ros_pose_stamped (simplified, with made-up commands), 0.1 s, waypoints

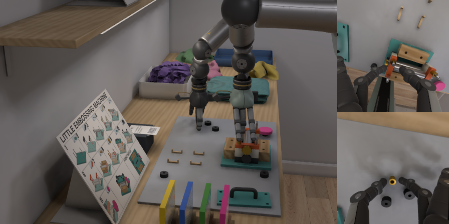R 593 -229 27, 0 0 -100, 24 -97 0, 26, tips 0 -22 145, 23 102 129, 0 21 147, -23 102 129. L 410 72 144, 0 0 -100, 25 -97 0, 27, tips 0 23 145, 23 -102 129, 0 -21 147, -23 -102 129. Base. Camera 337 1568 765, 19 -92 -35, -98 -21 -1
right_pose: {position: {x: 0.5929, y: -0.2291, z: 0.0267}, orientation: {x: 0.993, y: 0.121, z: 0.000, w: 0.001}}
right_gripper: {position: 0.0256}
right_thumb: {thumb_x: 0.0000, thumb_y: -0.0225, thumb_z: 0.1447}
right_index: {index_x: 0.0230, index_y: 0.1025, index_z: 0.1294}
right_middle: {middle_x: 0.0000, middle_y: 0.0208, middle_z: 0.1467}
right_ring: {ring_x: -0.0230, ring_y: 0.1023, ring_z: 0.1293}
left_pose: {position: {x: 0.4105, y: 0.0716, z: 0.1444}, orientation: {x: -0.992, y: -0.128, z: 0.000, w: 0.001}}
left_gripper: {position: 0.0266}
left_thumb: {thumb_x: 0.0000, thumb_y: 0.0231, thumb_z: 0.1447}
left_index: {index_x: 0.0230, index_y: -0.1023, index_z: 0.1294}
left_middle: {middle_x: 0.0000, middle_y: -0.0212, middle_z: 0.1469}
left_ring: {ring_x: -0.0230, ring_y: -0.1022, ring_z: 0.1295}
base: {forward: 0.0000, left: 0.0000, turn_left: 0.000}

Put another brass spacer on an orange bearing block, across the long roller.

right_pose: {position: {x: 0.5929, y: -0.2289, z: 0.0251}, orientation: {x: 0.992, y: 0.126, z: -0.001, w: 0.000}}
right_gripper: {position: 0.0167}
right_thumb: {thumb_x: 0.0000, thumb_y: -0.0183, thumb_z: 0.1447}
right_index: {index_x: 0.0230, index_y: 0.1018, index_z: 0.1300}
right_middle: {middle_x: 0.0000, middle_y: 0.0167, middle_z: 0.1467}
right_ring: {ring_x: -0.0230, ring_y: 0.1018, ring_z: 0.1298}
left_pose: {position: {x: 0.4105, y: 0.0710, z: 0.1445}, orientation: {x: -0.991, y: -0.131, z: -0.003, w: 0.001}}
left_gripper: {position: 0.0273}
left_thumb: {thumb_x: 0.0000, thumb_y: 0.0240, thumb_z: 0.1446}
left_index: {index_x: 0.0230, index_y: -0.1014, index_z: 0.1302}
left_middle: {middle_x: 0.0000, middle_y: -0.0214, middle_z: 0.1468}
left_ring: {ring_x: -0.0230, ring_y: -0.1023, ring_z: 0.1294}
base: {forward: 0.0006, left: 0.0008, turn_left: 0.001}
